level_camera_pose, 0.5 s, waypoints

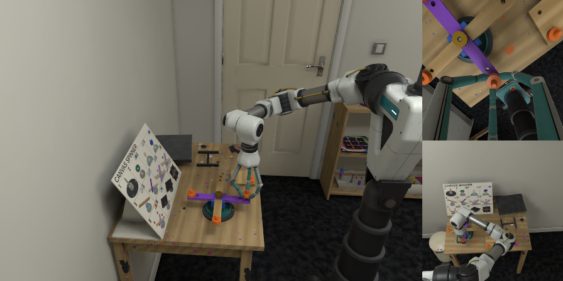R 134 799 972, 0 100 0, 96 0 27, 27, tips 0 -17 199, 19 11 199, -18 11 199. Base. Camera 900, 0 50 87, 100 0 0
R534700493500600500596500527027t500500500i500500500m500500500 B500500500

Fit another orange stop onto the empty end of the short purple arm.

R533702493500600500596500527012t500517494i474486490m525486490
